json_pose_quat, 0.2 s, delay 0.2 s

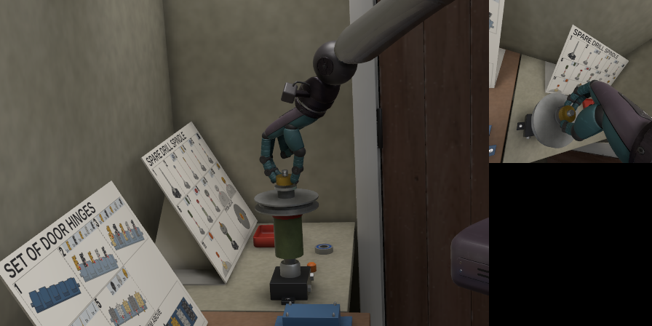R 494 186 229, -1 -1 -100, 98 22 -1, 25, tips 16 26 124, 24 66 125, 6 66 124, -10 42 56, -22 42 51. Base. Camera -563 1080 559, 78 -59 -21, -61 -79 -7
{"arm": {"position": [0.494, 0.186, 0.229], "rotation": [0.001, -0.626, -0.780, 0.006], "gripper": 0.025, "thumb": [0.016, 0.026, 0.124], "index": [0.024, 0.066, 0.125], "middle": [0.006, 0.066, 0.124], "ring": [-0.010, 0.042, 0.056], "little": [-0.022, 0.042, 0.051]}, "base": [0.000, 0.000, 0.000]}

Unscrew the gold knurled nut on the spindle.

{"arm": {"position": [0.494, 0.186, 0.230], "rotation": [0.000, -0.414, -0.910, 0.003], "gripper": 0.010, "thumb": [0.016, 0.046, 0.118], "index": [0.023, 0.056, 0.122], "middle": [0.006, 0.057, 0.122], "little": [-0.021, 0.041, 0.052]}}
